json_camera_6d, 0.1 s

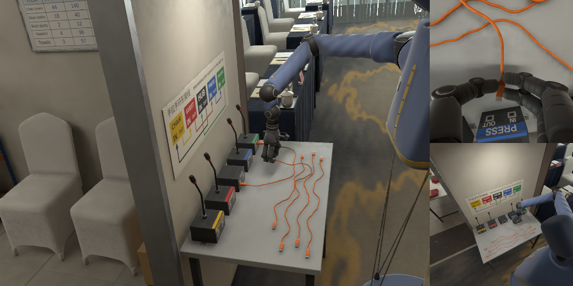R 294 85 2033, 6 89 45, -54 41 -73, 5, tips 0 -15 158, 15 11 160, -15 13 160. Base. Camera 1085, -10 -89 -45
{"arm": {"position": [0.294, 0.085, 2.033], "rotation": [0.839, 0.197, -0.507, -0.540, 0.413, -0.734], "gripper": 0.005, "thumb": [0.000, -0.015, 0.158], "index": [0.015, 0.011, 0.160], "middle": [-0.015, 0.013, 0.160]}, "base": [0.000, 0.000, 0.000]}

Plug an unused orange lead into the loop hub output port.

{"arm": {"position": [0.273, 0.110, 1.993], "rotation": [0.905, 0.131, -0.405, -0.420, 0.420, -0.804], "gripper": 0.000, "thumb": [0.000, 0.002, 0.147], "index": [0.015, -0.003, 0.152], "middle": [-0.015, -0.002, 0.152]}, "base": [0.000, 0.000, 0.000]}
